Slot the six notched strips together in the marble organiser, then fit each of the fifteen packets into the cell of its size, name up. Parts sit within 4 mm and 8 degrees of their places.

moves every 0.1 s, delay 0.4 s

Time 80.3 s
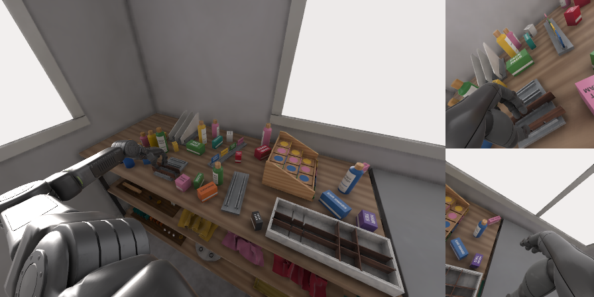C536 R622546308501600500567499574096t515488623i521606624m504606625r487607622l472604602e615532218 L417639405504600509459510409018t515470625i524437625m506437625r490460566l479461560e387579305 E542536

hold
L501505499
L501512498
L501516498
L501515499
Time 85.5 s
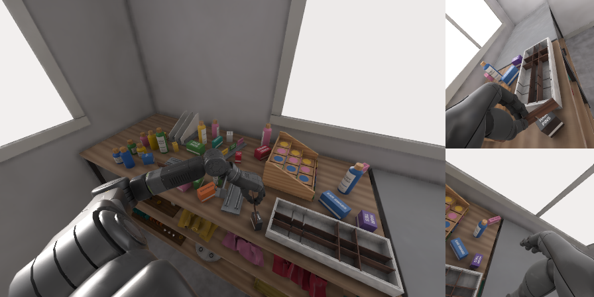C536 R622547308501600500567499574096t515488623i521606624m504606625r487607622l472604602e615532219 L525627343517599500402517506000t515459625i524445625m508446626r490458556l478458551e420599328 E542536

L539511493500514500500
L523512497500509499500
L510512499
L501509500500501499500
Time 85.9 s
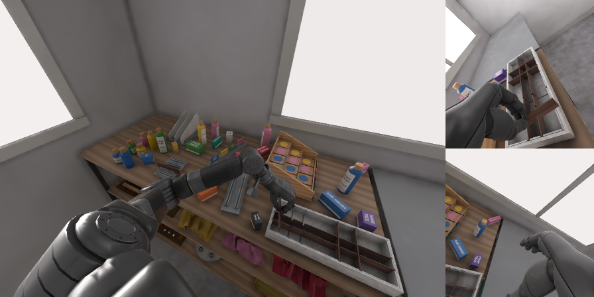C536 R622547308500600500567500574096t515488623i521606624m504606625r487607622l472604602e614532218 L548630337509600497405510531000t515459625i524445625m508446626r490458556l478458551e449606333 E542536

hold
hold
hold
hold
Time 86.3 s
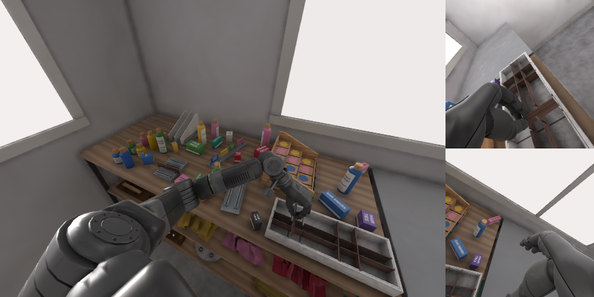C536 R621547308500600500567500574096t515488623i521606624m504606625r487607622l472604602e614532218 L559635335509600496410510543000t515459625i524445625m508446626r490458556l478458551e461606333 E542536

hold
L499499499
L498499499
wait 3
L499499500501500500500
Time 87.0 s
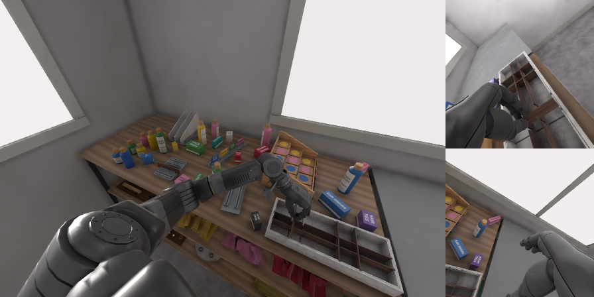C536 R621547308500600500567500574096t515488623i521606624m504606625r487607622l472604602e614532218 L559636335509599496410510543000t515459625i524445625m508446626r490458556l478458551e461607332 E542536

L499499500504501501500
L498499500505502501500
L499500499
L499500499502500500500t502479491i498509496m497513493r500499500
L500501498
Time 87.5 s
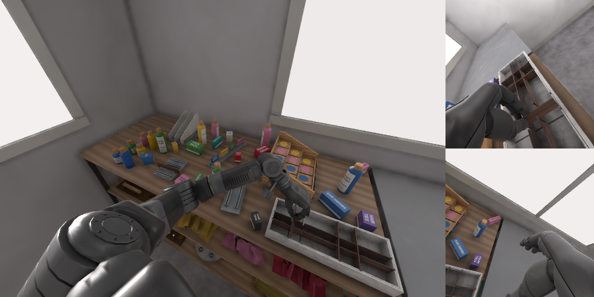C536 R621547308500600500567500574096t515488623i521606624m504606625r487607622l472604602e614532218 L558636335509600496410510543000t515459625i524445625m508446626r490458556l478458551e460607332 E542536

L500502498502499499500
L500503498502500499500m501510495
L499502498
L499502498500501500500
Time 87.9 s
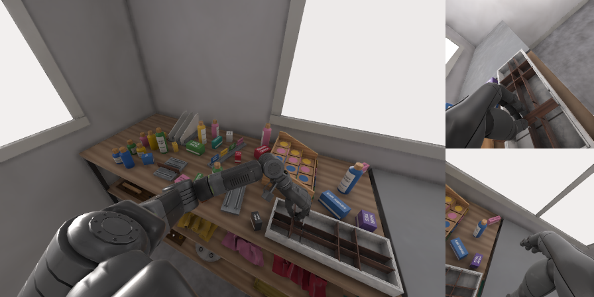C536 R621547308500600500567500574096t515488623i521606624m504606625r487607622l472604602e614532218 L558636336508600501411507545000t515459625i524445625m505446626r490457556l478458551e461606333 E542536

L499502497
L499503497498502501500
L500503497497503501500
L500503497497503502500
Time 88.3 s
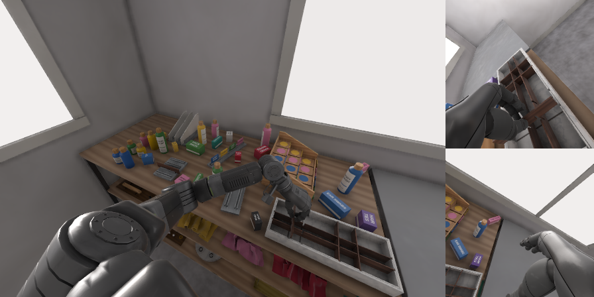C536 R621547308500600500567500574096t515488623i521606624m504606625r487607622l472604602e614532218 L558638335509600503411507545000t515459625i524445625m506446625r490457556l478458551e460607332 E542536

L500504498497501502500
L499506498
L498507499498499501500
L499499499500500500500
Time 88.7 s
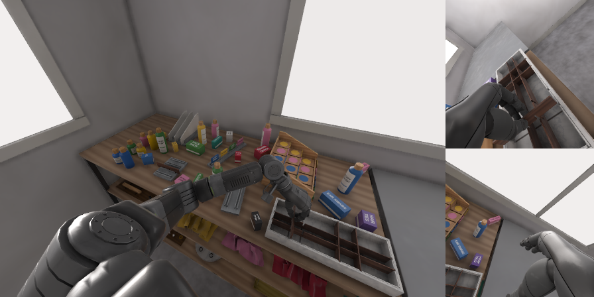C536 R621547308500600500567500574096t515488623i521606624m504606625r487607622l472604602e614532218 L559638335509600500412508547000t515459625i524445625m506446625r490457556l478458551e461607332 E542536

hold
L500499499t501479491
hold
hold
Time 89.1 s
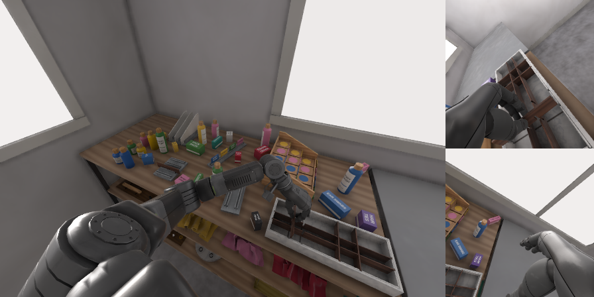C536 R622547308500600500567499574096t515488623i521606624m504606625r487607622l472604602e614532218 L559639336508600498412508546000t515459624i524445625m506446625r490457556l478458551e462607333 E542536

hold
L499499499
L500498498500500501500
hold
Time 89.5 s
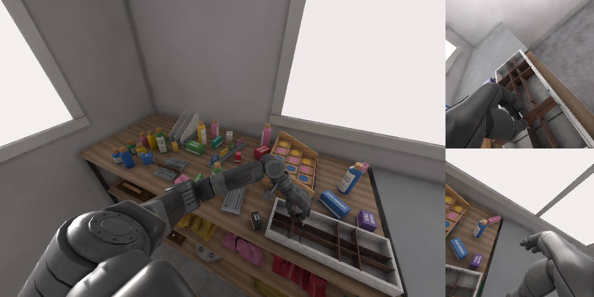C536 R621547308500600500567500574096t515488623i521606624m504606625r487607622l472604602e614532218 L559638335508600498412507547000t515459625i524445625m506446626r490457556l478458551e462607332 E542536

L502497499500500501500
L501497500500500501500
L500496501500500502500
hold
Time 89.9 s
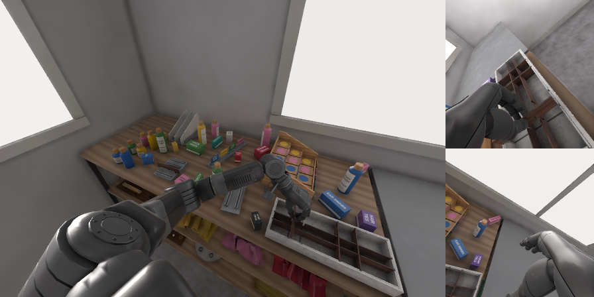C536 R621547308500600500567500574096t515488623i521606624m504606625r487607622l472604602e614532218 L559638335507600498412507547000t515459624i524445625m506446626r490457556l478458551e462607332 E542536

L498497500
L499497498500500501500
L500497498
L502497498500500502500
